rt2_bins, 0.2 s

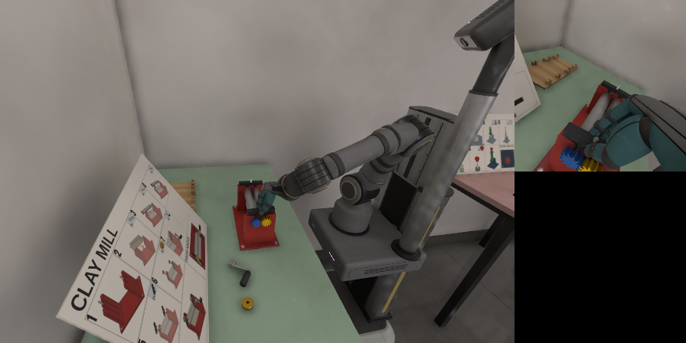R 435 100 126, 37 -3 -93, -2 -100 3, 7, tips 12 28 104, 18 47 106, 3 49 105. Base. Camera 567 614 536, -19 -85 -48, -98 19 5

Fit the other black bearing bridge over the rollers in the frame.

0 128 128 125 129 128 128 255 124 113 143 129 140 138 128 134 132 128 128 128
